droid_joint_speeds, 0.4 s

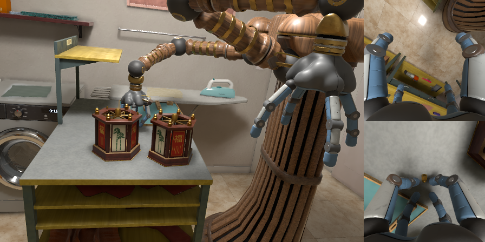R joints 34 89 -104 100 86 -77 65, 673 -104 43, 0 0 -100, 100 4 0, 43, tips 0 -31 179, 31 0 179, 0 31 179, -31 0 178. L joints 10 110 75 126 -115 -90 -49, 201 656 340, 0 0 -100, 0 -100 0, 195, tips 0 110 179, 110 0 179, 0 -110 179, -110 0 179. Torso joints 328. Base. Camera 511 1218 544, -6 -94 -33, -99 2 10

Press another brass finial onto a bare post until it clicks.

[-0.02, -0.05, -0.07, -0.04, -0.05, 0.06, 0.00, 0.78, 0.000, 0.000, 0.000, 0.000, 0.000, 0.000, 0.000, 0.000, 0.000, 0.000, 0.000, 0.000, 0.00, 0.00, 0.00, 0.00, 0.00, 0.00, 0.00, 0.00, 0.000, 0.000, 0.000, 0.000, 0.000, 0.000, 0.000, 0.000, 0.000, 0.000, 0.000, 0.000, 0.001, 0.000, 0.000, 0.000]
